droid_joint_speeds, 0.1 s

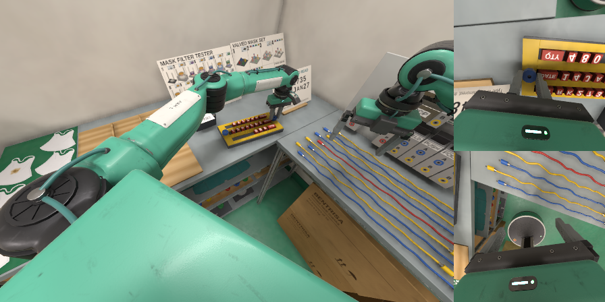R joints 98 37 -84 104 -81 99 -112, 560 -143 232, 0 0 -100, 0 -100 0, 110. L joints 87 10 -97 39 94 -83 -105, 802 135 54, -1 0 -100, -72 70 0, 29. Torso joints 624. Base. Head 29 51. Camera 124 37 559, 54 31 -78, 49 -87 0

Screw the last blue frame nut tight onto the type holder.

[0.01, -0.01, 0.01, -0.01, 0.01, 0.01, 0.00, 0.00, -0.03, -0.03, 0.13, -0.06, -0.13, -0.09, -2.01, 0.99, -0.010, 0.000, 0.000, 0.00, 0.00, 0.00]
